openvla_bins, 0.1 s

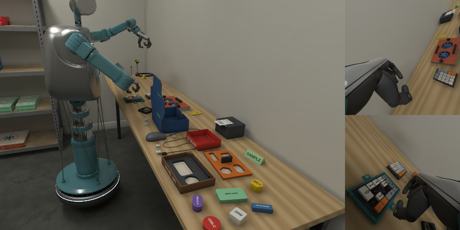R -290 -159 1666, 0 92 40, 86 -20 46, 11, tips 17 28 107, 18 65 108, 6 43 73. L -223 -537 1826, 0 93 37, -100 -1 4, 12, tips 18 -28 106, 17 -66 108, 7 -43 74. Base. Camera 1358, 3 -93 -38

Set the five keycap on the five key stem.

131 135 107 129 121 125 32 128 128 128 128 128 128 128 128 128 128 128 128 128 128 128 31 128 128 128 128 128 128 128 128 128 128 128 128
